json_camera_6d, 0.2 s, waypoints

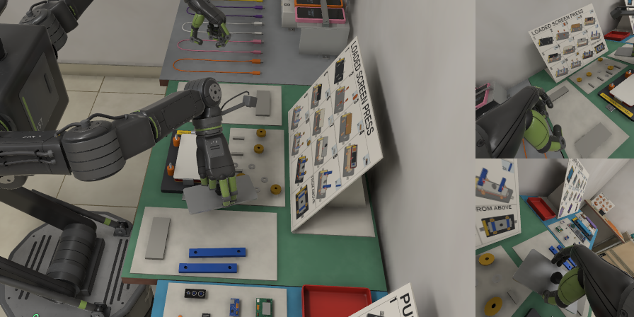R -32 68 1109, 0 70 71, 27 68 -68, 58, tips 15 12 125, 24 83 125, 7 86 125, -10 42 56, -22 42 51. L -81 -312 1369, -9 88 47, -97 -18 17, 22, tips 16 -21 106, 17 -73 107, 6 -43 74, -10 -40 66, -21 -39 60. Base. Camera 934, 1 -69 -73
{"right": {"position": [-0.032, 0.068, 1.109], "rotation": [0.962, -0.194, 0.193, 0.273, 0.684, -0.676], "gripper": 0.058, "thumb": [0.015, 0.012, 0.125], "index": [0.024, 0.083, 0.125], "middle": [0.007, 0.086, 0.125], "ring": [-0.010, 0.042, 0.056], "little": [-0.022, 0.042, 0.051]}, "left": {"position": [-0.081, -0.312, 1.369], "rotation": [-0.232, 0.441, -0.867, -0.969, -0.184, 0.166], "gripper": 0.022, "thumb": [0.016, -0.021, 0.106], "index": [0.017, -0.073, 0.107], "middle": [0.006, -0.043, 0.074], "ring": [-0.010, -0.040, 0.066], "little": [-0.021, -0.039, 0.060]}, "base": [0.000, 0.000, 0.000]}

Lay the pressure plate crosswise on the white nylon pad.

{"right": {"position": [-0.048, 0.044, 1.130], "rotation": [0.863, -0.363, 0.352, 0.505, 0.622, -0.598], "gripper": 0.043, "thumb": [0.016, 0.027, 0.123], "index": [0.023, 0.079, 0.125], "middle": [0.006, 0.076, 0.124], "ring": [-0.010, 0.042, 0.057], "little": [-0.022, 0.042, 0.051]}, "left": {"position": [-0.080, -0.312, 1.369], "rotation": [-0.232, 0.442, -0.866, -0.969, -0.185, 0.165], "gripper": 0.023, "thumb": [0.017, -0.021, 0.106], "index": [0.017, -0.074, 0.108], "middle": [0.006, -0.043, 0.074], "ring": [-0.010, -0.040, 0.066], "little": [-0.021, -0.039, 0.060]}, "base": [0.000, 0.000, 0.000]}
